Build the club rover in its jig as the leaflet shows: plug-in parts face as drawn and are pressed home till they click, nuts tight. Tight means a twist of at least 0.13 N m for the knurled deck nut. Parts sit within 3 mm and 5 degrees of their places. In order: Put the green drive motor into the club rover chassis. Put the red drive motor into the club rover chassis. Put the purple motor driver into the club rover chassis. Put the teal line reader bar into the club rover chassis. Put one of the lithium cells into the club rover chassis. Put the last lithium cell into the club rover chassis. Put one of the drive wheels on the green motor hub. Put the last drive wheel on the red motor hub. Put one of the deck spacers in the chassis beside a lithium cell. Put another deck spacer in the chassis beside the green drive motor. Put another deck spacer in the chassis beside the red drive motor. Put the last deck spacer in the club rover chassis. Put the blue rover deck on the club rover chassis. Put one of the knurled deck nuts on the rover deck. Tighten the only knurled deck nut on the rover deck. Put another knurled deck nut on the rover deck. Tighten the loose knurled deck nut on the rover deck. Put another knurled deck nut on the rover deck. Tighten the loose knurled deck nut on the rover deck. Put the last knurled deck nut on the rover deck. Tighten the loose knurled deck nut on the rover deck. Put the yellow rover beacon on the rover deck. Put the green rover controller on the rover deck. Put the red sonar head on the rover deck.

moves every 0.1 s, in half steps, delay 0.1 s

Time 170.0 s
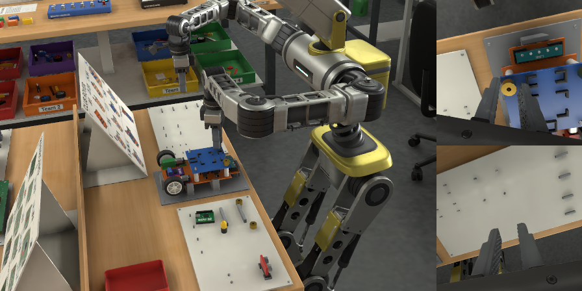C532 R459702667500600500486500599023e503651724 L487717601500600500481500402025e512657533

L500500500500386500500
L500500500500386500500
L500500500500386500500
L500500500500386500500
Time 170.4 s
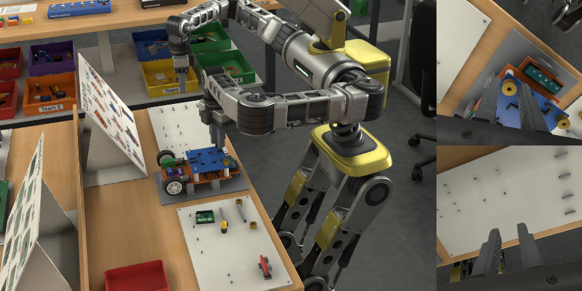C532 R459702667500600500486500599023e503651724 L487717601500600500568500427025e512656533

L500500500500386500500e502486499
L502500500500386500500
L502500500500386500500
L500500500500386500500
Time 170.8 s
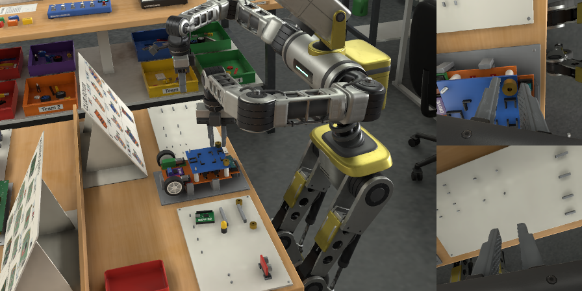C532 R459702667500600500486500599023e503651724 L487717601500600500600500491025e512654534

L500500500500386500500
L500500500500386500500
L500500500500386500500
L500500500500386500500
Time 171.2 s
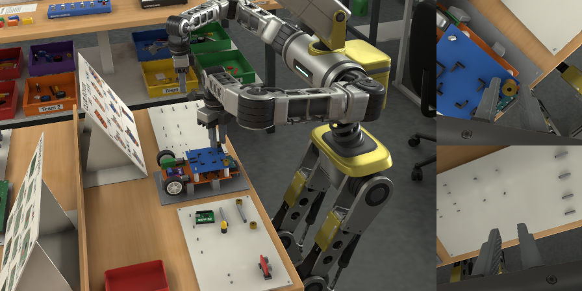C532 R459702667500600500486500599023e503651724 L488717601500600500573500568025e512652534

L500498500500386500500
L500500500500386500500
L500500500500386500500
L500500500500386500500e500482508
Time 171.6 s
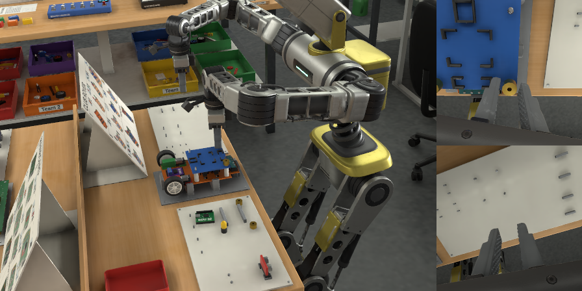C532 R459702667500600500486500599023e503651724 L487717601500600500488500599025e513650534

L500500500500386500500
L500500500500386500500
L500500500500394500500
L500500500500434500500
